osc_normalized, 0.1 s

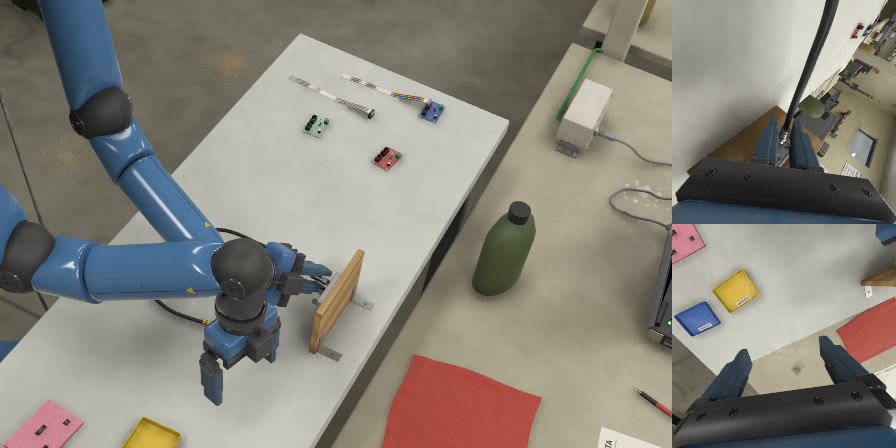R 606 -120 206, 6 0 -100, 31 95 2, 94. L 591 209 59, 52 69 -51, 2 58 81, 20. Base. Camera 961 -959 1517, -20 65 -73, 90 41 12

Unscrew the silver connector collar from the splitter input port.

[0.000, 0.000, 0.000, 0.000, 0.000, 0.000, -1.00, 0.004, -0.002, -0.003, 0.014, 0.007, 0.002, 0.82, 0.000, 0.000, 0.000]
